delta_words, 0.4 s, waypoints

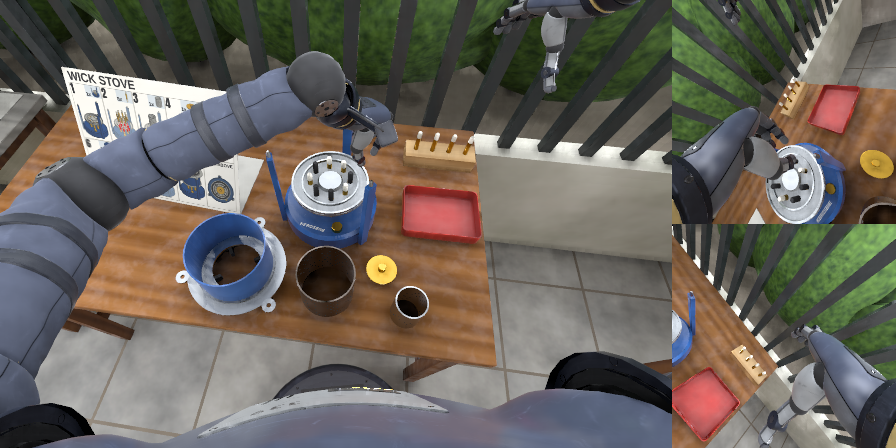R 310 342 513, 0 100 0, -22 0 98, 96, tips 15 -34 109, 21 126 110, 4 127 111, -13 128 107, -30 122 87. L 58 458 410, 0 100 -1, -69 -1 -72, 9, tips 15 -30 124, 15 -64 125, 6 -44 74, -9 -40 65, -21 -39 59. Base. Head -5 60. Camera 736, 0 87 50, 100 0 0

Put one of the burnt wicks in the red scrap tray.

R right 0t500500500i500500499m500499500r500500500l500500500 L left 23 down 56 away 49 cw 3 open 2t500502500i500498500m500500500r500500500l500500500 E501499
